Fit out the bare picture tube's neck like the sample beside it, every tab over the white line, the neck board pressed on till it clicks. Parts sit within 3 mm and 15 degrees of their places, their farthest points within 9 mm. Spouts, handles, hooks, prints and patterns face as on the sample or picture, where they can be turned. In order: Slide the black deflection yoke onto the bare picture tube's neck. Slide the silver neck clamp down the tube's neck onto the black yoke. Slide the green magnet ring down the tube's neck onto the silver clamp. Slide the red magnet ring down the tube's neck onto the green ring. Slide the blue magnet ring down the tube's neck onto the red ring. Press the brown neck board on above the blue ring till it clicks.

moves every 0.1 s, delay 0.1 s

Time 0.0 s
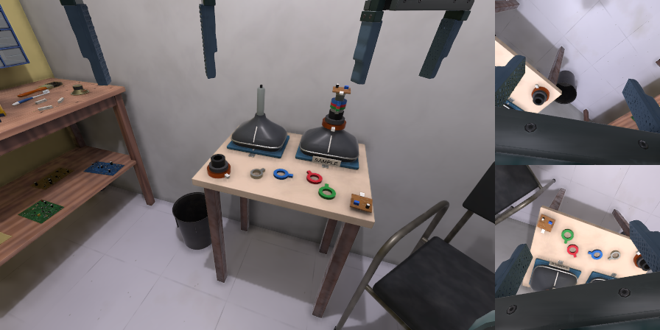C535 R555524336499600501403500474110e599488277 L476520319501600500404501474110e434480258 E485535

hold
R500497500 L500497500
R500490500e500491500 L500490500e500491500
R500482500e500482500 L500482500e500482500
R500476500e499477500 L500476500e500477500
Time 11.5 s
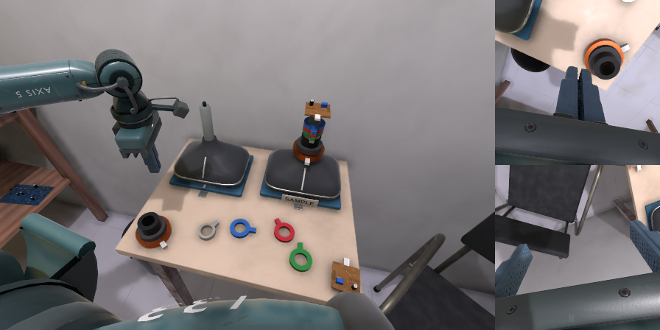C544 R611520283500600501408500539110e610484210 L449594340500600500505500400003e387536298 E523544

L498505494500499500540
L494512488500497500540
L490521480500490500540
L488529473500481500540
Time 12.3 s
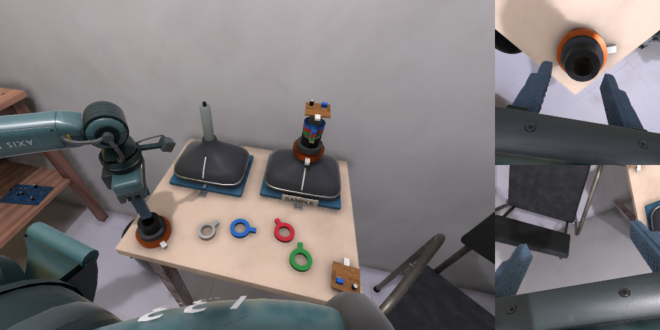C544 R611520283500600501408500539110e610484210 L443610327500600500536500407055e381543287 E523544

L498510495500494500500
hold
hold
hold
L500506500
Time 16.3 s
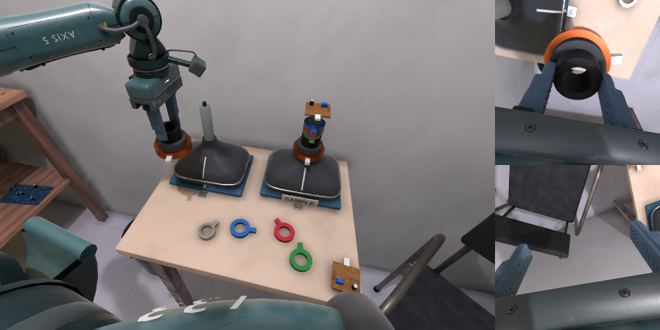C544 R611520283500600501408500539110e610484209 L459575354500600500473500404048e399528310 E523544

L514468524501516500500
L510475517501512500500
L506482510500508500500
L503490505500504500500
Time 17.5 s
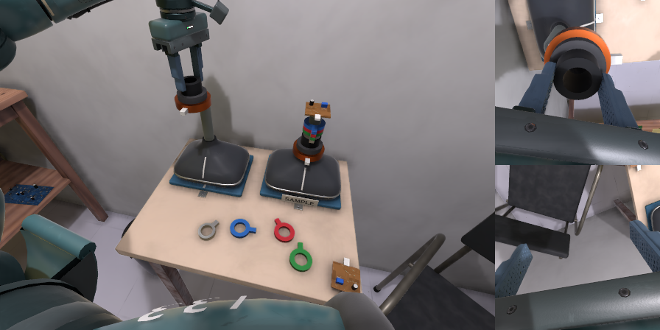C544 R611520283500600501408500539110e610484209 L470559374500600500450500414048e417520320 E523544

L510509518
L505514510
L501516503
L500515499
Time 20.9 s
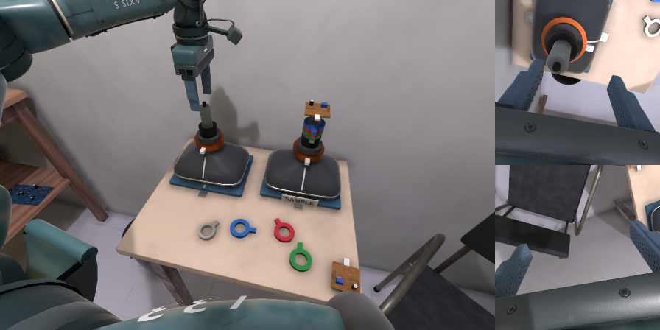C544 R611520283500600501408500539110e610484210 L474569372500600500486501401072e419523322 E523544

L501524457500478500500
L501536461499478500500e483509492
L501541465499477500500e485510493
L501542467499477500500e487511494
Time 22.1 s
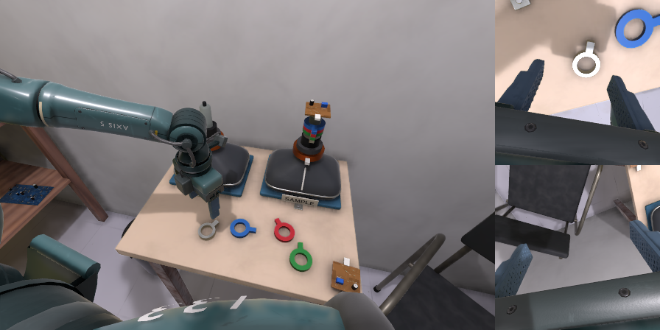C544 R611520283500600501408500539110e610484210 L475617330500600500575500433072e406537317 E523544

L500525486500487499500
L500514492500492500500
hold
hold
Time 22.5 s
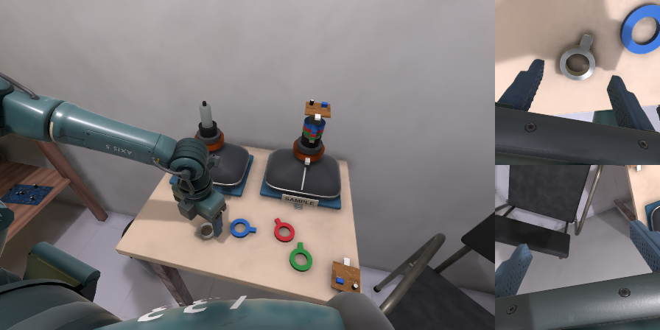C544 R611520283500600501408500539110e610484210 L475627324500600500585500447072e407541318 E523544

hold
hold
L500509501
L500518501
L500521501
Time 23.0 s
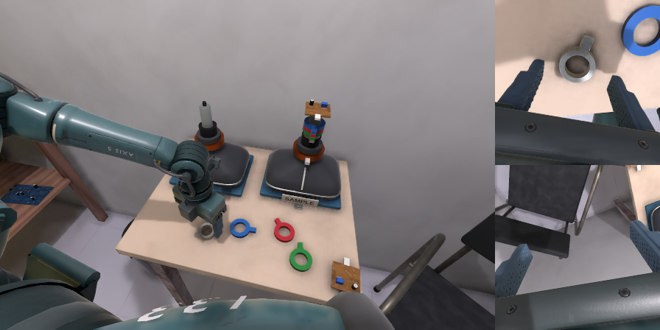C544 R611520283500600501408500539110e610484210 L475629324500600500585500447072e408542318 E523544

L500516500
L500509500
L500503500
hold
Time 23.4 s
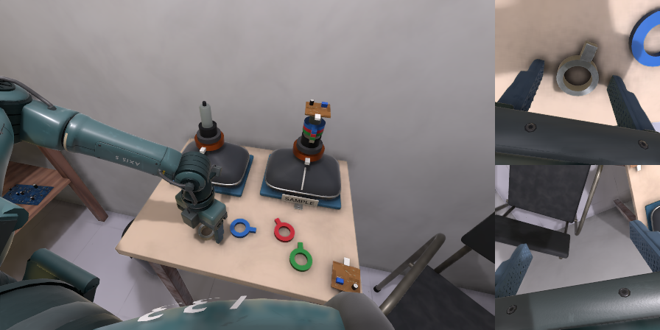C544 R611520283500600501408500539110e610484210 L476635325500600500585500447072e410545319 E523544

hold
L500500500500500500460
L500500500500500500460
L500500500500500500460
L500500500500500500460
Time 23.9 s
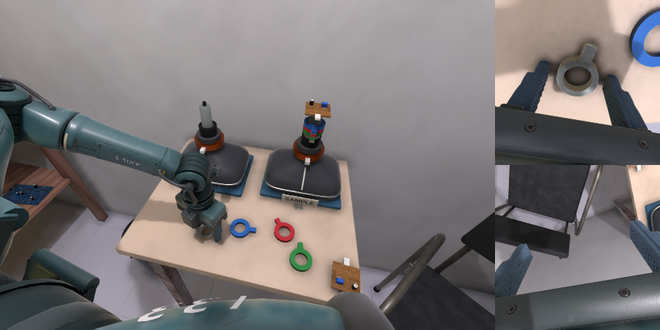C544 R611520283500600501408500539110e610484210 L475635325500600500585500447057e410545319 E523544

L500500500500500500460
L500500500500500500460
L500500500500500500490
L500500500500500500490
L500495500500501500490
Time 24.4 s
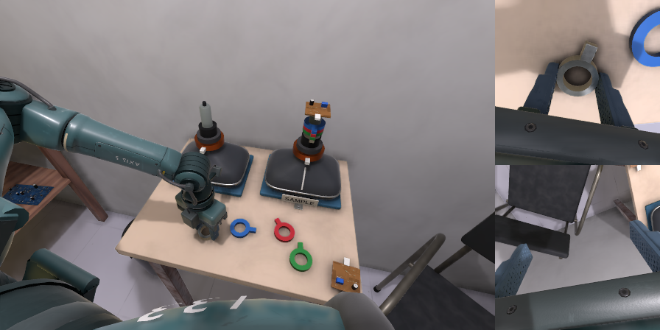C544 R611520283500600501408500539110e610484210 L475635325500600500585500447042e409545319 E523544

L500486501500502500500
L500476503500510500500
L500467506500521500500
L500462509500530500500
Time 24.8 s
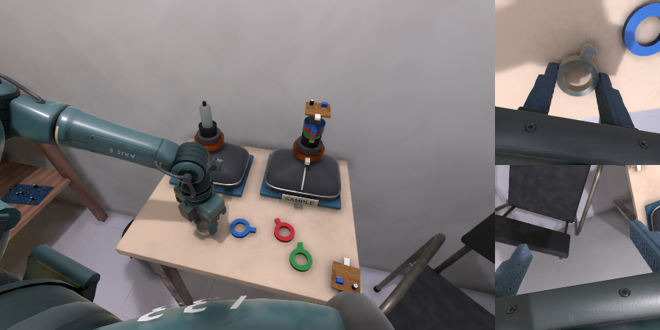C544 R611520283500600501408500539110e610484210 L475628325500600500578500438042e408543318 E523544

L499460513500533500500e495481495
L500460516500535500500
L500460518500535500500
L499462520500535500500
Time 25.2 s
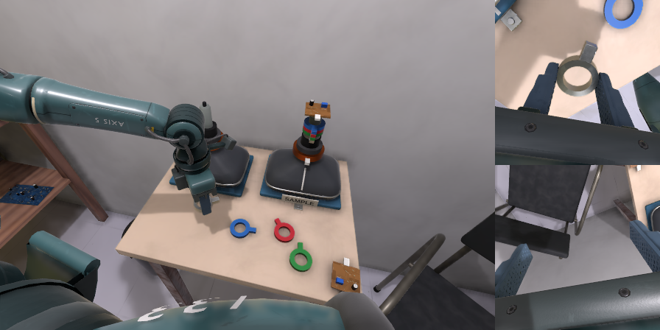C544 R611520283500600501408500539110e610484210 L475611331500600500540500408042e405535316 E523544

L499463522500536500500
L500464524500536501500
L500465526500535501500
L500466527500535500500e508487503
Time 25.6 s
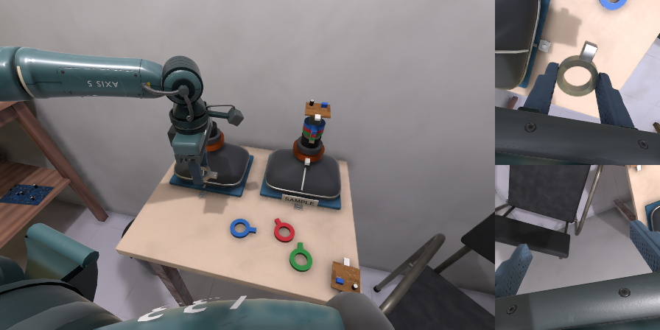C544 R611520283500600501408500539110e610484210 L475595340500600500489500401042e405531315 E523544

L499467528500536500500e508487503
L499468530500536500500e509489504
L499469531500535500500
L500470532500535501500
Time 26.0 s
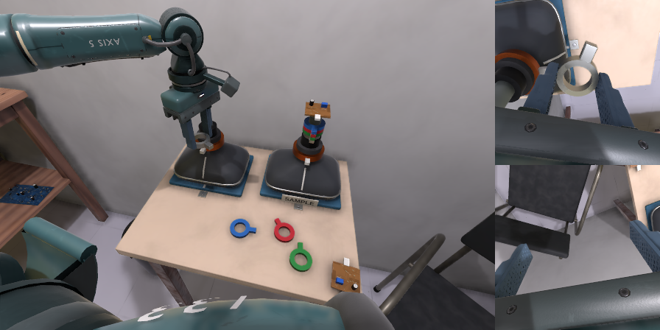C544 R611520283500600501408500539110e610484210 L474580353501600500441500419042e408526317 E523544

L499472534500536501500
L499476536500536500500
L499480538500535500500
L499490537501534500500
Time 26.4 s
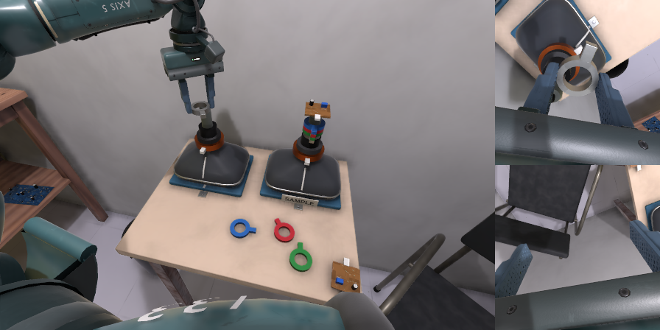C544 R611520283500600501408500539110e610484210 L474569367500600499409500460042e415523320 E523544

L500503533501533500500
L499513524500527500500e515503507
L499516513500520500500
L500512505501512500500
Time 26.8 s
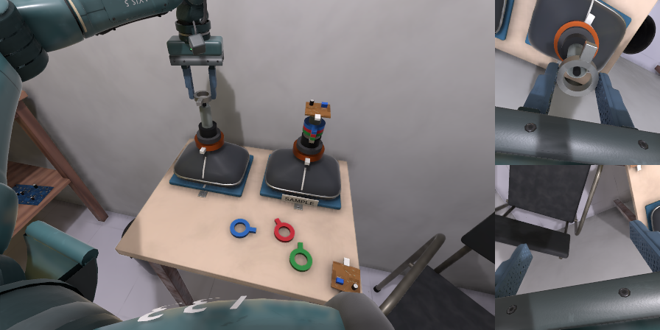C544 R611520283500600501408500539110e610484209 L473570380500600499400500501042e423523324 E523544

L500506500
hold
hold
hold
L500503500
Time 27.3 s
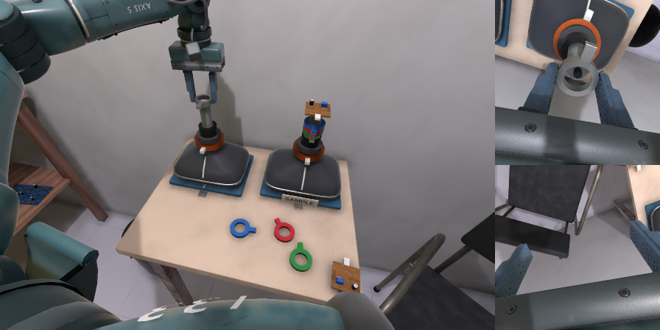C544 R611520283500600501408500539110e610484210 L474573380500600500400500509042e423524325 E523544

L500506500
L499509500
L499511500
L500517500
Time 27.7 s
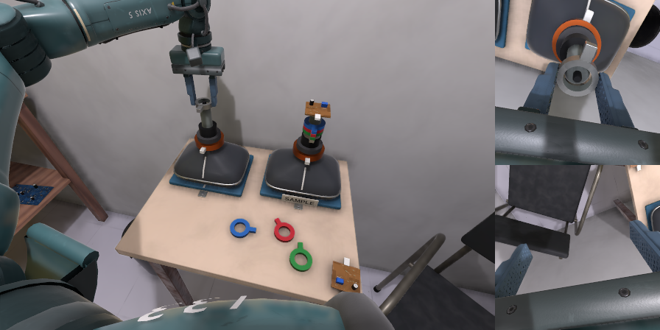C544 R611520283500600501408500539110e610484210 L473576380500600500400500508042e423525325 E523544

L501522500
L500525499
L500524499
L500520500
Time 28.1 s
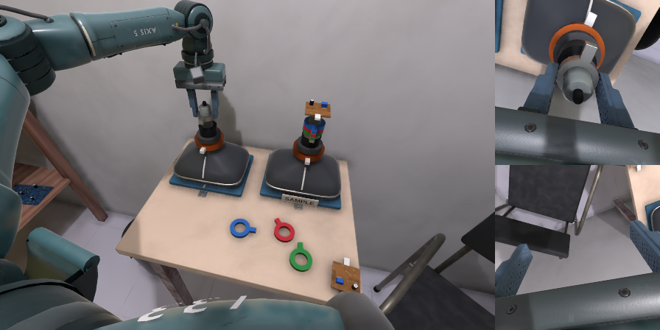C544 R611520283500600501408500539110e610484210 L473584380500600500400500508042e422529325 E523544

L500514500
L500507500
hold
hold
L500501499500500500532
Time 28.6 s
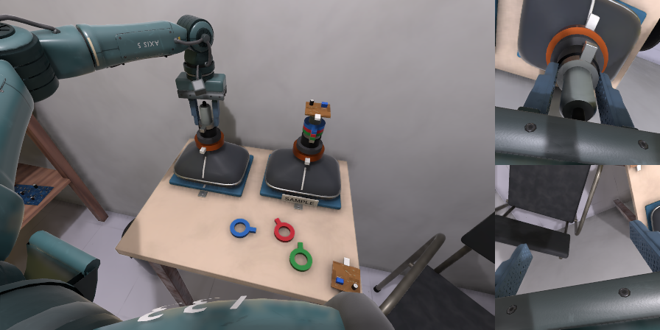C544 R611520283500600501408500539110e610484210 L473590380500600500400500508042e422531325 E523544

hold
hold
hold
hold
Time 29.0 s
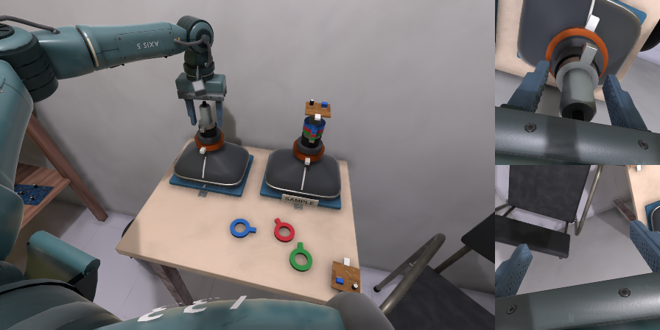C544 R611520283500600501408500539110e610484210 L473590380500600500400500508065e422531325 E523544

hold
L500499499
L499496492
L498493482
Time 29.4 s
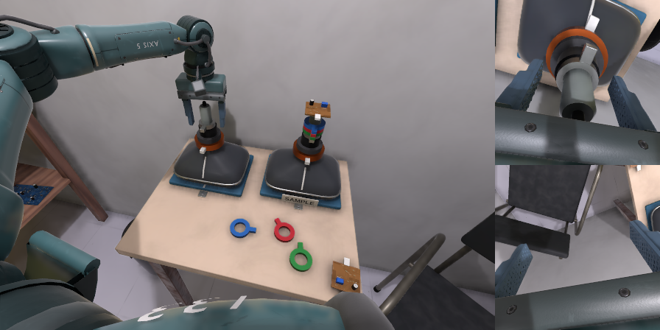C544 R611520283500600501408500539110e610484210 L473590379500600500400500508074e422531325 E523544

L501492469
L506494459
L514501454e488495493
L521508454499501500500
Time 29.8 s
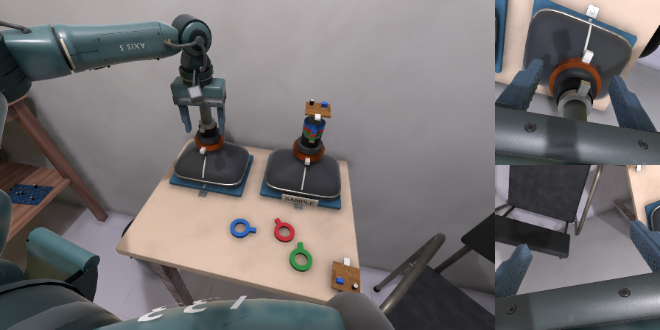C544 R611520283500600501408500539110e610484210 L475587365500600501400500508074e415530322 E523544

L527514456
L530518460
L532521463
L534524465
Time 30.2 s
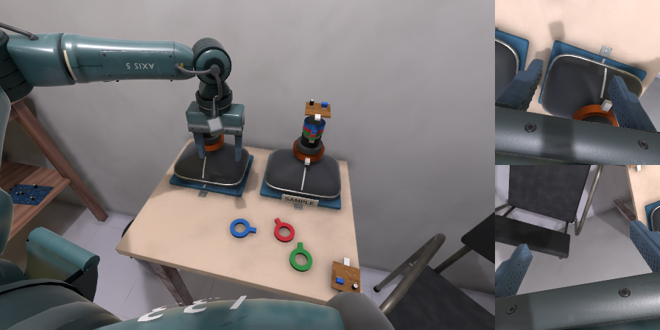C544 R611520283500600501408500539110e610484210 L487594347500600500400500509074e416530322 E523544

L534525467500501500500
L534525469e531505512
L535526470e536506512
L536526470e537509511
